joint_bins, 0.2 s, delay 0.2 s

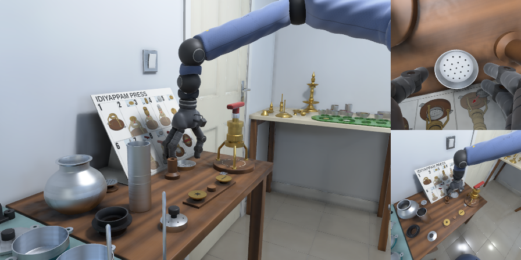R joints 112 35 -125 104 -65 7 80, 791 -230 42, 8 -3 -100, 24 97 -1, 89, tips 0 -57 176, 15 55 178, -15 55 178. Torso joints 625. Base. Camera 183 575 355, 56 -80 -21, -82 -58 1

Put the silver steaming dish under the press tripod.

127 128 128 128 129 127 128 123 128 131 128 128 125 128 128 125 128 128 128 128 128
